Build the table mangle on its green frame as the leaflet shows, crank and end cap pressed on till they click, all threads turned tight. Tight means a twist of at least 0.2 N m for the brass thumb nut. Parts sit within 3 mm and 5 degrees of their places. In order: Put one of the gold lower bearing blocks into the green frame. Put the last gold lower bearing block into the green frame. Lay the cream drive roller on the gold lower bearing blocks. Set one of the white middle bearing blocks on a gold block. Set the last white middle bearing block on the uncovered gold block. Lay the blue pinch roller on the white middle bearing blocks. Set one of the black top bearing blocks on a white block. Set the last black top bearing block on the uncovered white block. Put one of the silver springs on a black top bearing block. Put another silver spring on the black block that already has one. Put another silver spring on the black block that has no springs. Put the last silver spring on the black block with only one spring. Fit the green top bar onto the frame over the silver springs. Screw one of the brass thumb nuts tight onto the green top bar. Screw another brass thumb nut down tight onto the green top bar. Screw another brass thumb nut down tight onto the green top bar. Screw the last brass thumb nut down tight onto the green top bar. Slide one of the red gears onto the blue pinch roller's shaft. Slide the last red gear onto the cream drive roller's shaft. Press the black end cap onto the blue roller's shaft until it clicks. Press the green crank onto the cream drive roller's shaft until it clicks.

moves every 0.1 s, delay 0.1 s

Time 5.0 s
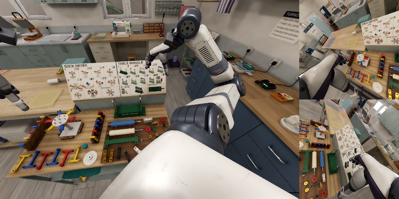C546 R509565364500600500419500559096t515488623i521606624m504606625r487607622l472604602e589571336 L395557307500600500581500442096t515512623i521394624m504394625r487393622l472396602e385530217 E445546

B539541427
B534540431
B529538435
B523535442
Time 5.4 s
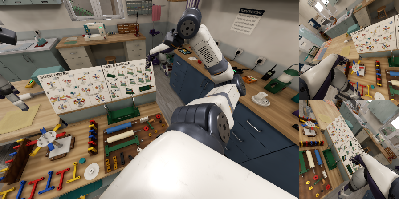C546 R509565364500600500419500559096t515488623i521606624m504606625r487607622l472604602e589571333 L395557307500600500581500442096t515512623i521394624m504394625r487393622l472396602e383530220 E445546

B518532449
B515527455
B512523462
B508518470
